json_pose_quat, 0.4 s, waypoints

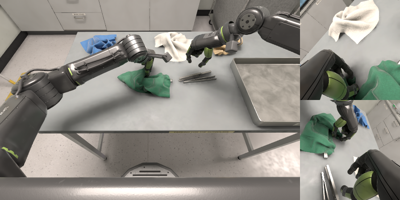R 532 -185 907, 1 1 -100, 50 87 1, 17, tips 15 24 124, 15 69 125, 6 44 74, -10 40 66, -22 39 59. L 558 2 835, 0 0 -100, -96 27 0, 10, tips 15 -28 124, 15 -64 125, 7 -43 74, -10 -40 66, -22 -40 59. Base. Head 0 58. Camera 92 -2 1327, 53 0 -85, 0 -100 0
{"right": {"position": [0.532, -0.185, 0.907], "rotation": [0.006, 0.260, 0.966, 0.005], "gripper": 0.017, "thumb": [0.015, 0.024, 0.124], "index": [0.015, 0.069, 0.125], "middle": [0.006, 0.044, 0.074], "ring": [-0.010, 0.040, 0.066], "little": [-0.022, 0.039, 0.059]}, "left": {"position": [0.558, 0.002, 0.835], "rotation": [0.002, 0.603, -0.798, 0.001], "gripper": 0.010, "thumb": [0.015, -0.028, 0.124], "index": [0.015, -0.064, 0.125], "middle": [0.007, -0.043, 0.074], "ring": [-0.010, -0.040, 0.066], "little": [-0.022, -0.040, 0.059]}, "base": [0.000, 0.000, 0.000], "head": [-0.002, 1.013]}

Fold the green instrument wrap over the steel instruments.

{"right": {"position": [0.531, -0.185, 0.907], "rotation": [0.006, 0.260, 0.966, 0.004], "middle": [0.006, 0.043, 0.074], "little": [-0.021, 0.039, 0.059]}, "left": {"position": [0.558, 0.002, 0.833], "rotation": [0.002, 0.602, -0.798, 0.001], "gripper": 0.004, "thumb": [0.015, -0.034, 0.124], "index": [0.015, -0.060, 0.125], "middle": [0.006, -0.043, 0.074], "ring": [-0.010, -0.041, 0.065], "little": [-0.021, -0.040, 0.058]}}
